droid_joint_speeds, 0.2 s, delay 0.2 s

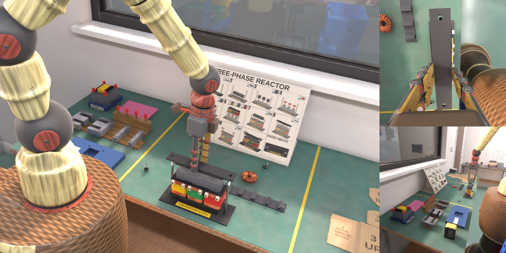R joints 40 -10 46 107 0 36 47, 344 -263 176, 0 0 -100, -100 -5 0, 37. Torso joints 257. Base. Camera -445 -601 878, 75 35 -56, 46 -89 6

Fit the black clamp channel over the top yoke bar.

[0.03, 0.02, 0.04, 0.01, 0.04, -0.09, -0.06, 1.00, 0.000, 0.000, 0.000, 0.00]
